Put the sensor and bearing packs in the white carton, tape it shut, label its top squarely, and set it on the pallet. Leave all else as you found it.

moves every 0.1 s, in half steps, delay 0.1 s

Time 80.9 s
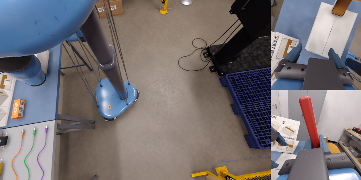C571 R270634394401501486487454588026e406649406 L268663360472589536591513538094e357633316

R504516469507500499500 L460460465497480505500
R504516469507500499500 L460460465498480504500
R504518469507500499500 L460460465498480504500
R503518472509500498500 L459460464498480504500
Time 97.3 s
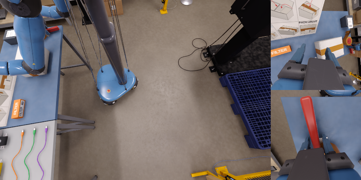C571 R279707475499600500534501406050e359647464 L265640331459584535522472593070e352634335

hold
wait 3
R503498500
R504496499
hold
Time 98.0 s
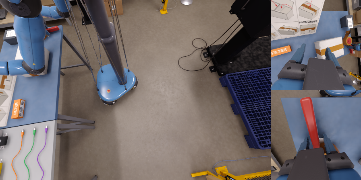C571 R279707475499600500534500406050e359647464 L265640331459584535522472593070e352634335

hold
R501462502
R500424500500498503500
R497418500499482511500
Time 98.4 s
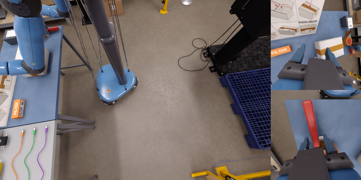C571 R279699475498600500535501406050e359648464 L265640331459584535522472593070e352634335

R496430498497464522500
R490436497499456528500
R483438495501454530500
R467448490503454533500
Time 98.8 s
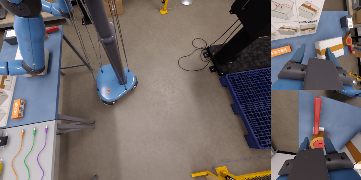C571 R277684474478598495561510421050e365649464 L266640331459584535522472593070e352634335

R450460485504454535500
R437472481507456535500
R430482479511458537500
R429492477512460539500
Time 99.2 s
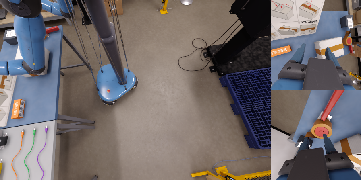C571 R263677470455589489578533447050e365649464 L265640331459584535522472593070e352634335

R429498477515462539500
R427500478519464541500
R426502480523466543500
R424508481526470543500
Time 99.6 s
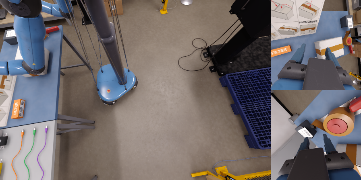C571 R247677465434573485575563477050e364649463 L266640331459584535522472593070e352634335

R425516482528474542500
R428522486531478542500
R433524489529482541500
R459516494520488525500
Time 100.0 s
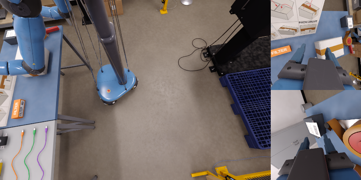C571 R231682461416553485553585505050e359648463 L265640331459584535522472593070e352634335

R489506499507496509500
hold
hold
R478514497
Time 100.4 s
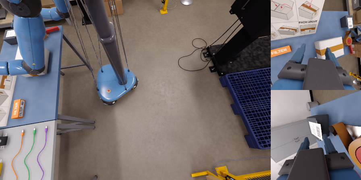C571 R229682461414550485549587509050e359647463 L266640331459584535522472593070e352634335

R455526492500502500500
R458522492
R473516495
R489506499
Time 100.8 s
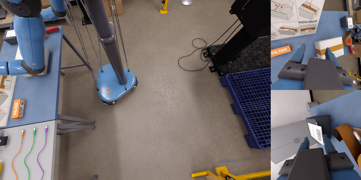C571 R221687460414550486549587509050e350644463 L265641331459584535522472593070e352634335

hold
hold
R500498500500500500460
R500500500500500500460
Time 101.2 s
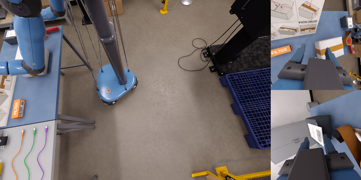C571 R221687460414550486549587509050e350644463 L266640331459584535522472593070e352634335

R500500500500500500460
hold
hold
R500498500500500500464
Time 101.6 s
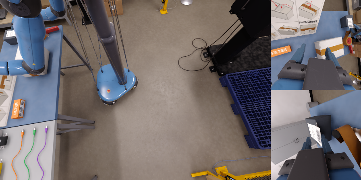C571 R221687460414550486549587509015e350644463 L265640331459584535522472593070e352634335

hold
hold
hold
R500500500
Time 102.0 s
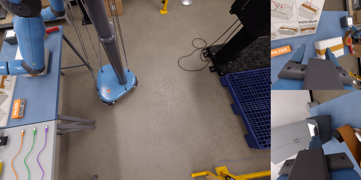C571 R221687460414550486549587509000e350644463 L266640331459584535522472593070e352634335

hold
hold
hold
R506482501
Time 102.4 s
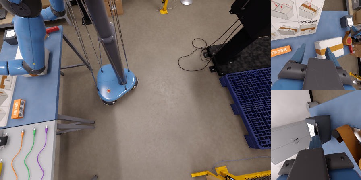C571 R221687460415550486549587509000e350644463 L265640331459584535522472593070e352634335

R514460502
R521452501500496497500
R517438499499490496500
R512420496498480491500
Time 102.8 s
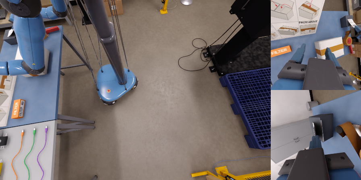C571 R224677460416551483550586510000e353646463 L266640331459584535522472593070e352634335

R510406490499470488500
R517406474499464488500
R531418458499462488500
R550436438497460490500
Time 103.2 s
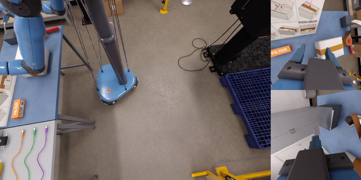C571 R229657455428558463553581523000e348643466 L265640331459584535522472593070e352634335

R566454423495458491500
R573470415495456494500
R576482412495456497500
R578492411496456498500
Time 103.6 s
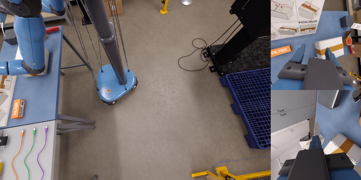C571 R245650437446560441548580537000e350644464 L266640331459584535522472593070e352634335

R576498409494454499500
R578502411493452501500
R579504413492452503500
R579504413491452505500
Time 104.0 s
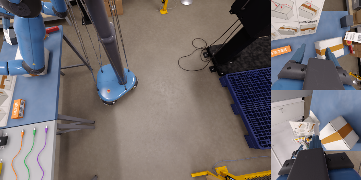C571 R264650415473556422529583548000e355646461 L265640331459584535522472593070e352634335

R579504413488452507500
R579510415487452510500
R577518419487450510500
R567534433486450511500
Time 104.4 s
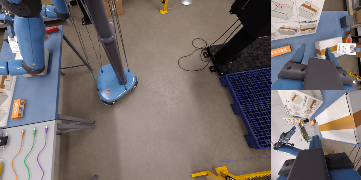C571 R280652399496548412508588548000e358647458 L266640331459584535522472593070e352634335

R552546449486452511500
R529532472491470507500
R509510493
hold
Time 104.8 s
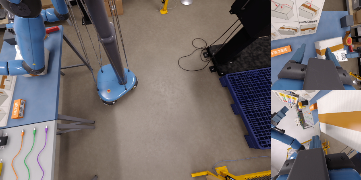C571 R287659392514542410493591541000e357647456 L265641331459584535522472593070e352634335

R501500502
R501504502 L505502506499498498489
R501520507 L522524541492492493500
R501538514 L541546578485484487478
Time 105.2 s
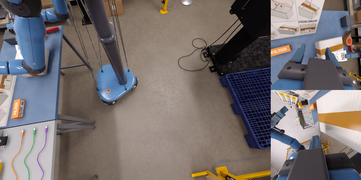C571 R287662393514542410493591542000e357647457 L269644337461587530517475595070e354636338

R500540520 L548552594482480484500
R499532521 L550550596482480484467
R498528517 L550552596484480482500
R500528513 L550554593484480482483
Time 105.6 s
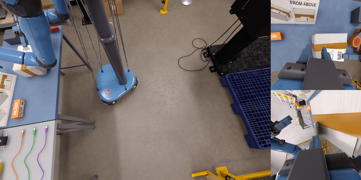C571 R287669397514542410493591541000e358647458 L278655357468594514501486599037e364643352

R497528510 L550552590483480485500
R497528510 L548554587483480485496
R499528508 L535560574487486487500
R501528507 L519564559494492492500
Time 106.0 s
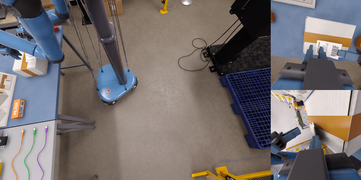C571 R286675399514542410493591541000e358647458 L288667375478597498486499599022e371646361

R498518504 L508564539
R498504501501500502514 L500558523
R500496500 L499544511
R500494500 L501530504
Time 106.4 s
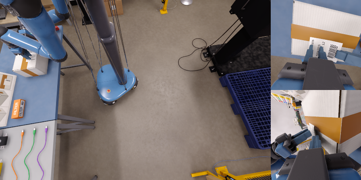C571 R286677400514543411493590542000e358647458 L288680382479598497484499599022e374647362

R500494500 L500514500500500500500
R498496504 L502512499
R496496524
R491492540 L502508499
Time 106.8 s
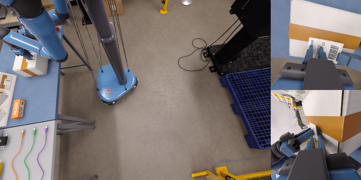C571 R286676402514543411492590542014e358647459 L288680382478598497484499599022e374647362

R491486550 L501492502
R492482555 L499476508
R492476557 L495474529
R493472556 L494486548
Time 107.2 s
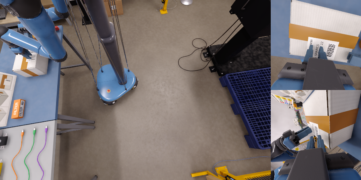C571 R284672414514542410493591542014e356646462 L288677385479598497484500599022e372646363

R497482535 L493496556
R499494511 L492502552
L493508531
L497516510
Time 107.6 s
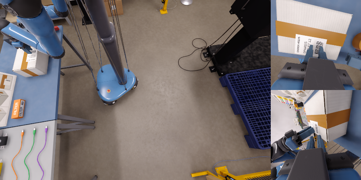C571 R283670419514542410493591542014e355646463 L286678395479598497484500599022e369644368

L500520500
L502520499
L501512502
hold
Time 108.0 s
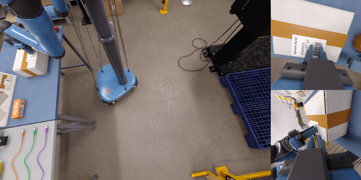C571 R284670418514543411492591542014e355646463 L286681395479598497484500599022e369644367

hold
hold
hold
R497500500
R496500501
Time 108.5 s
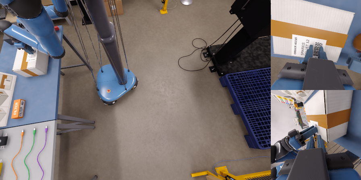C571 R283670418514543411492591542014e355646463 L286681395479598497484500599022e369644367

hold
hold
hold
R492502509507500499512 L500478497
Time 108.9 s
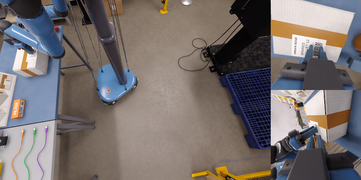C571 R283670418514543411492591542014e354646463 L286681395479598497484500599022e369644367

R481504518513500500524 L500452490504500499514
R478504520514500502500 L496450462519502498500
R480506516515500503533 L494466434532502495528
R482508509515500503500 L492474415539502495500
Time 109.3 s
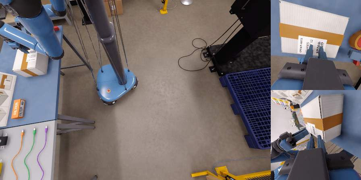C571 R278672423513553416491585552033e350644464 L285671385481597514485483597026e368645363

R482510504515500503531 L492478409542504495540
R482510504516500500500 L492480412542504495532
R484510505516500500509 L492484415540502496522
R484514500515500503500 L492504422540502496500
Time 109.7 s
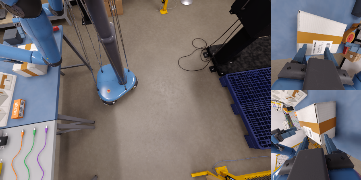C571 R275674423513562422490579561063e347643463 L284667367484590541487457589070e367644350

R487516493515500503507 L492528432540504496500
R487516490514500502500 L493550439542506498500
R487514490512500503500 L495560448539506498500
R494508492510500503500 L498540468524504499500
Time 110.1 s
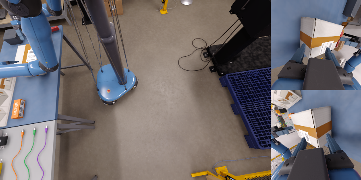C571 R271677421511570430488571570070e345642461 L282678353489571570489429570070e364642341

R499502498
hold
hold
hold
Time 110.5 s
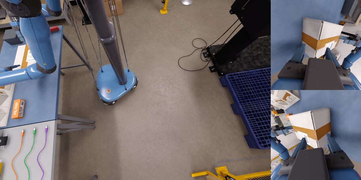C571 R271678421511571431488570570070e345642461 L282678352489570571489429569070e364642339

hold
hold
R500500497
hold
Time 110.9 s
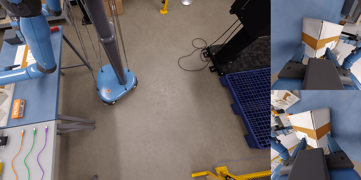C571 R271678421511571431488570570070e345642461 L282678352489570570489429569070e364642339

hold
hold
R501514489 L498512514
R503530475499502498500 L497526528499500498500
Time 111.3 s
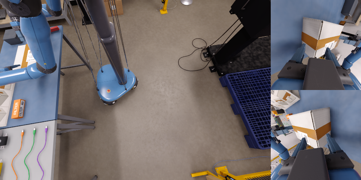C571 R271679420511571431488570570070e345642460 L282679354489570570489429569070e364642340

R503534472 L496532534
R503530475 L495528532
R503520478 L497518528498500501500
R504510482 L499510521
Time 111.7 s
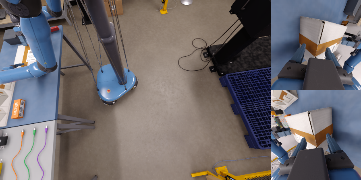C571 R272685414511571430489571570070e346642459 L281685361489571570489429570070e364642343

R505504483 L499504518
R504502482 L498502517
R501500489 L497500510
hold
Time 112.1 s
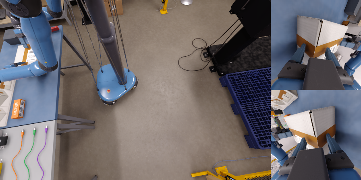C571 R273686412511571431489570571071e346642458 L281686363489572569489430571070e364643344

R501500494497500500479 L499500506503500500480
hold
hold
hold
hold
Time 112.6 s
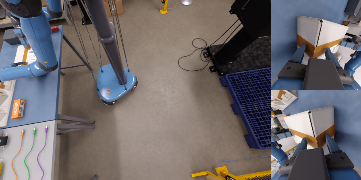C571 R272686413511572432489569571055e346642458 L281686362489573568488431572058e364643344

hold
hold
R503498485494500499495
L501500517506500501495
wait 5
R505492483 L501492517
